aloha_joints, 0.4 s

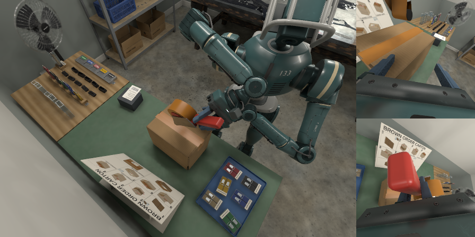R joints 139 16 -116 99 -91 101 50, 494 -150 1304, 53 -58 -61, 7 -70 72, 22. L joints 50 12 -72 121 -149 56 27, 343 -178 1091, 30 -85 -43, -94 -33 -1, 105. Torso joints 481. Base. Camera 791 -52 1830, -45 -27 -85, -48 88 -3
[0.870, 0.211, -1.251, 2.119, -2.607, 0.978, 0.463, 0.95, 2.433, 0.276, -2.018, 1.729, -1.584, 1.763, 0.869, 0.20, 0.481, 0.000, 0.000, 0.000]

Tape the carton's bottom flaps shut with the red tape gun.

[1.011, 0.329, -1.141, 2.063, -2.179, 0.849, 0.232, 0.95, 2.460, 0.520, -2.117, 1.821, -1.650, 1.766, 0.528, 0.02, 0.482, 0.000, 0.000, 0.000]
